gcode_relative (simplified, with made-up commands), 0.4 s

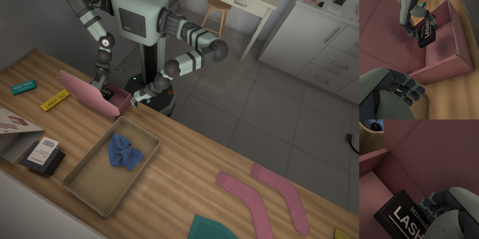R 472 -18 831, -1 0 -100, 99 -11 -1, 47, tips 12 10 104, 17 69 105, 4 69 105, -11 69 102. L 460 202 867, 0 0 -100, -50 87 -1, 44, tips 12 -11 104, 18 -67 105, 3 -67 105, -10 -68 102. Base. Camera 881 473 1664, -45 -7 -89, -35 93 11

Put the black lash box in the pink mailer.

T1 G91 G1 X3.7 Y0.9 Z-61.0 A0.0 B0.0 C0.0 S31.0
T1 M100 (thumb) 0.2 0.8 -0.1
T1 M100 (index) 0.2 -0.6 -0.3
T1 M100 (middle) 0.1 -1.9 -0.7
T2 G91 G1 X0.0 Y0.0 Z0.0 A0.0 B0.0 C0.0 S44.2
